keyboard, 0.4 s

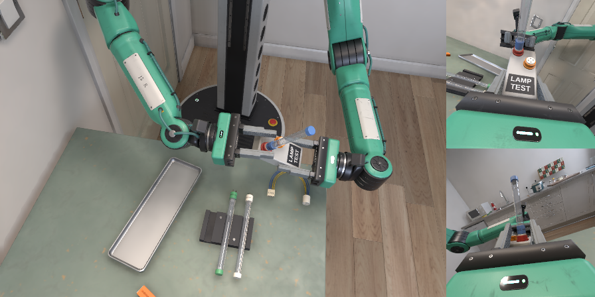R 114 614 446, 98 -6 -18, -16 24 -96, 41. L 161 682 467, -98 -5 20, 21 -22 95, 62. Camera 824, 1 82 58, 100 -2 0

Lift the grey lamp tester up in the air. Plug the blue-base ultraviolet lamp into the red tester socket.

R> a31 r14 w5 q1 x1 L> x10
